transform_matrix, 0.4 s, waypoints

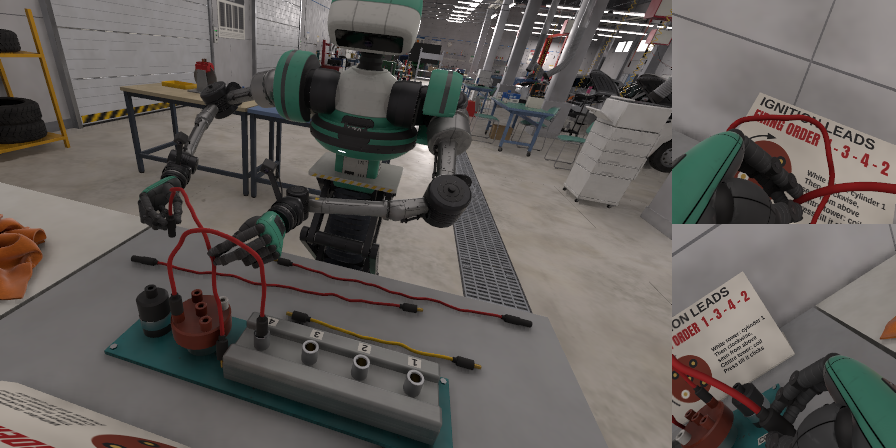R 474 -316 143, 47 79 -39, 86 -52 -1, 13, tips 15 34 124, 23 61 125, 6 61 125, -10 43 56, -22 42 51. L 599 -106 193, 73 -58 -36, -68 -63 -37, 0, tips 16 -37 126, 25 -53 126, 6 -51 126, -10 -42 56, -22 -42 51. Base. Camera 988 176 523, -86 -19 -48, -28 95 11
right matrix: 0.206 0.856 0.474 0.474 0.330 -0.517 0.790 -0.316 0.921 -0.006 -0.389 0.143; gripper: 0.013; thumb: 0.015 0.034 0.124; index: 0.023 0.061 0.125; middle: 0.006 0.061 0.125; ring: -0.010 0.043 0.056; little: -0.022 0.042 0.051
left matrix: 0.008 -0.682 0.731 0.599 -0.516 -0.629 -0.581 -0.106 0.856 -0.373 -0.357 0.193; gripper: 0.000; thumb: 0.016 -0.037 0.126; index: 0.025 -0.053 0.126; middle: 0.006 -0.051 0.126; ring: -0.010 -0.042 0.056; little: -0.022 -0.042 0.051
base: 0.000 0.000 0.000

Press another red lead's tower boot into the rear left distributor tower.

right matrix: 0.202 0.856 0.476 0.479 0.326 -0.517 0.791 -0.274 0.923 -0.005 -0.384 0.152; gripper: 0.000; thumb: 0.018 0.060 0.113; index: 0.022 0.047 0.120; middle: 0.005 0.049 0.119; ring: -0.010 0.042 0.056; little: -0.021 0.041 0.052
left matrix: 0.097 -0.704 0.704 0.584 -0.486 -0.651 -0.583 -0.091 0.869 -0.285 -0.405 0.249; thumb: 0.022 -0.086 0.096; index: 0.016 -0.027 0.113; middle: 0.004 -0.030 0.111; ring: -0.011 -0.043 0.056; little: -0.021 -0.041 0.052
